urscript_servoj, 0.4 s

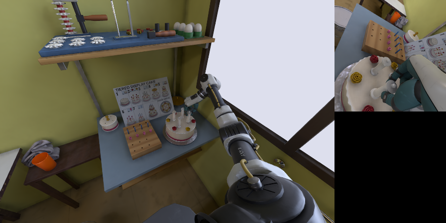R joints 40 46 67 77 -102 -71, 485 -474 184, 2 4 -100, 43 90 4, 5, tips 16 33 124, 16 60 125, 6 45 63, -10 43 56, -22 41 51. Torso joints 436. Base. Head -32 40. Camera 65 -51 699, 65 -40 -65, -53 -85 0
servoj([0.6917, 0.8112, 1.1658, 1.3450, -1.7826, -1.2315])
rq_move(242)
set_thumb([0.016, 0.033, 0.124])
set_index([0.016, 0.060, 0.125])
set_middle([0.006, 0.045, 0.063])
set_ring([-0.010, 0.043, 0.056])
set_little([-0.022, 0.041, 0.051])
set_torso([0.436])
set_base([0.000, 0.000, 0.0000])
set_head([-0.5582, 0.7004])

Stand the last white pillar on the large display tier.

servoj([0.6819, 0.8044, 1.1497, 1.3369, -1.7687, -1.2522])
rq_move(255)
set_thumb([0.018, 0.049, 0.119])
set_index([0.018, 0.045, 0.120])
set_ring([-0.010, 0.044, 0.055])
set_little([-0.021, 0.041, 0.051])
